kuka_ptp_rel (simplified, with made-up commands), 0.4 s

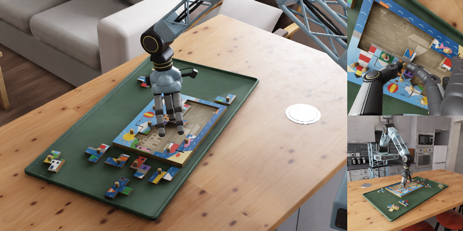R joints 24 58 12 79 -17 53 -119, 778 -227 53, -15 -1 -99, -40 92 5, 9, tips 0 -18 176, 30 116 164, 0 13 178, -30 115 165. Torso joints 724. Base. Camera 72 1161 1160, 37 -73 -58, -90 -44 -3

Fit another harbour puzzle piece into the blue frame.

PTP_REL {A1 0.02, A2 0.40, A3 -0.02, A4 -0.35, A5 -0.05, A6 -0.04, A7 -0.05}
GRIP(6.1)
SET_middle({middle_x 0.0, middle_y 2.0, middle_z 1.0})
